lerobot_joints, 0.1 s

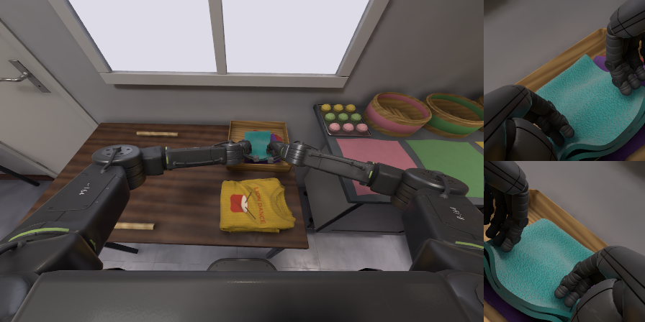R joints 57 44 -85 99 22 -44 75, 568 -123 817, 14 19 -97, 98 13 16, 25, tips 13 20 105, 18 58 105, 3 58 106, -10 58 102, -23 60 92. L joints 66 21 -97 88 20 -50 92, 571 -31 816, 12 -25 -96, -98 12 -15, 24, tips 13 -21 104, 17 -57 105, 3 -58 105, -10 -58 102, -23 -59 92. Torso joints 723. Base. Head 0 54. Camera 128 -1 1384, 59 0 -81, 0 -100 0
{"right_j1.pos": 57.4, "right_j2.pos": 43.9, "right_j3.pos": -85.3, "right_j4.pos": 98.8, "right_j5.pos": 21.8, "right_j6.pos": -44.1, "right_j7.pos": 74.8, "right_grip.pos": 31, "right_thumb_x.pos": 12.6, "right_thumb_y.pos": 20.4, "right_thumb_z.pos": 104.6, "right_index_x.pos": 17.5, "right_index_y.pos": 57.9, "right_index_z.pos": 105.4, "right_middle_x.pos": 3.1, "right_middle_y.pos": 57.9, "right_middle_z.pos": 105.5, "right_ring_x.pos": -10.5, "right_ring_y.pos": 58.0, "right_ring_z.pos": 102.5, "right_little_x.pos": -23.4, "right_little_y.pos": 59.5, "right_little_z.pos": 91.6, "left_j1.pos": 66.1, "left_j2.pos": 20.7, "left_j3.pos": -97.1, "left_j4.pos": 87.5, "left_j5.pos": 20.0, "left_j6.pos": -49.9, "left_j7.pos": 91.6, "left_grip.pos": 30, "left_thumb_x.pos": 12.6, "left_thumb_y.pos": -20.7, "left_thumb_z.pos": 104.3, "left_index_x.pos": 17.2, "left_index_y.pos": -57.4, "left_index_z.pos": 105.3, "left_middle_x.pos": 3.3, "left_middle_y.pos": -58.0, "left_middle_z.pos": 105.2, "left_ring_x.pos": -10.4, "left_ring_y.pos": -58.2, "left_ring_z.pos": 102.3, "left_little_x.pos": -22.7, "left_little_y.pos": -59.5, "left_little_z.pos": 91.5, "t1.pos": 723.3, "forward.pos": 0.0, "left.pos": 0.0, "turn_left.pos": 0.0, "pan.pos": 0.1, "tilt.pos": 53.9}

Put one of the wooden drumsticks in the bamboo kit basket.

{"right_j1.pos": 57.3, "right_j2.pos": 44.2, "right_j3.pos": -85.3, "right_j4.pos": 99.4, "right_j5.pos": 21.7, "right_j6.pos": -44.4, "right_j7.pos": 74.9, "right_grip.pos": 34, "right_thumb_x.pos": 12.6, "right_thumb_y.pos": 19.4, "right_thumb_z.pos": 104.6, "right_index_x.pos": 17.5, "right_index_y.pos": 59.9, "right_index_z.pos": 105.4, "right_middle_x.pos": 3.1, "right_middle_y.pos": 59.9, "right_middle_z.pos": 105.5, "right_ring_x.pos": -10.5, "right_ring_y.pos": 60.0, "right_ring_z.pos": 102.5, "right_little_x.pos": -23.4, "right_little_y.pos": 61.0, "right_little_z.pos": 91.6, "left_j1.pos": 66.1, "left_j2.pos": 20.8, "left_j3.pos": -97.1, "left_j4.pos": 88.2, "left_j5.pos": 20.0, "left_j6.pos": -50.5, "left_j7.pos": 91.8, "left_grip.pos": 35, "left_thumb_x.pos": 12.6, "left_thumb_y.pos": -19.2, "left_thumb_z.pos": 104.3, "left_index_x.pos": 17.2, "left_index_y.pos": -58.9, "left_index_z.pos": 105.3, "left_middle_x.pos": 3.3, "left_middle_y.pos": -59.5, "left_middle_z.pos": 105.2, "left_ring_x.pos": -10.4, "left_ring_y.pos": -59.7, "left_ring_z.pos": 102.3, "left_little_x.pos": -22.7, "left_little_y.pos": -61.0, "left_little_z.pos": 91.5, "t1.pos": 723.3, "forward.pos": -0.1, "left.pos": 0.0, "turn_left.pos": 0.0, "pan.pos": 0.3, "tilt.pos": 53.9}
